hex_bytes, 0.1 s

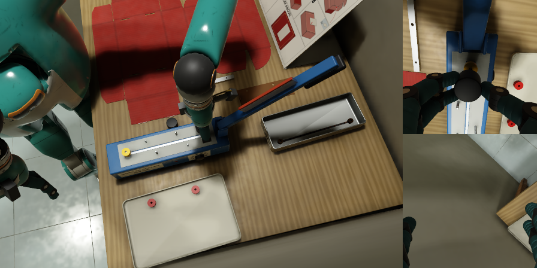R -360 544 50, -23 88 -42, 52 48 71, 126, tips 0 -75 146, 12 74 147, -12 74 147. L -32 691 276, 0 100 -1, 25 -1 -97, 21, tips 0 19 144, 12 -19 146, -12 -19 146. Base. Camera 829, -4 94 34, 100 5 0

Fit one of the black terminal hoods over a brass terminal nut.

800800800800800800000800800800800800800800800800800800800800800800F26800800800800800800800800800800800800
